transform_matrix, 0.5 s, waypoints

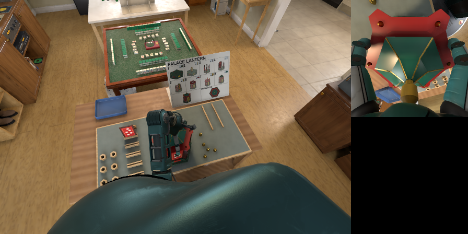R 378 -243 179, 0 0 -100, -16 99 0, 148, tips 0 -92 147, 79 46 148, -78 45 149. Base. Head -37 57. Camera 86 -42 893, 43 -33 -84, -60 -80 0
matrix: -0.987 -0.161 0.000 0.378 -0.161 0.987 0.004 -0.243 -0.001 0.004 -1.000 0.179; gripper: 0.148; thumb: 0.000 -0.092 0.147; index: 0.079 0.046 0.148; middle: -0.078 0.045 0.149
base: 0.000 0.000 0.000
head: -0.644 0.996

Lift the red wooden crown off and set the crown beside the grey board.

matrix: -0.987 -0.162 0.002 0.378 -0.162 0.987 0.002 -0.244 -0.002 0.001 -1.000 0.211; thumb: 0.000 -0.077 0.153; index: 0.057 0.032 0.156; middle: -0.056 0.032 0.156
